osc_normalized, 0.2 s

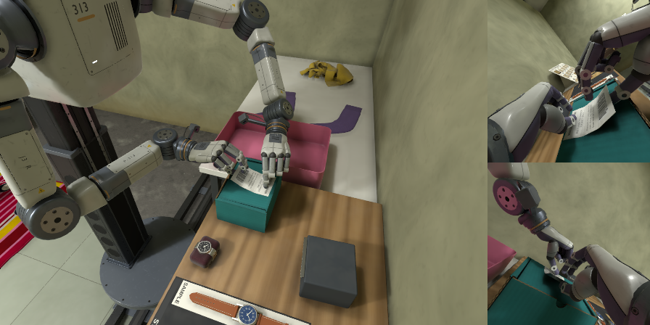R 433 18 921, 79 -4 -61, 61 -5 79, 20, tips 15 27 124, 24 62 125, 6 62 125, -10 40 63, -22 40 56. L 513 8 906, 10 -56 -82, -15 81 -57, 0, tips 15 -37 124, 16 -61 125, 6 -43 75, -10 -40 66, -21 -39 60. Base. Camera 613 -511 1443, -23 71 -66, 95 31 1

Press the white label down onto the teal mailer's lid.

[0.015, 0.000, -0.003, 0.012, 0.218, -0.002, 0.57, 0.000, 0.000, 0.000, 0.000, 0.000, 0.000, 0.000, 0.000, 0.000, 0.000, 0.001, 0.006, -0.002, 0.000, 0.009, 0.000, 0.000, 0.000, 0.000, 0.000, 0.000, 0.69, 0.000, 0.009, -0.002, 0.000, 0.000, 0.000, 0.000, 0.000, 0.000, 0.000, 0.000, 0.000, 0.000, 0.000, 0.000, 0.000, 0.000, 0.000]
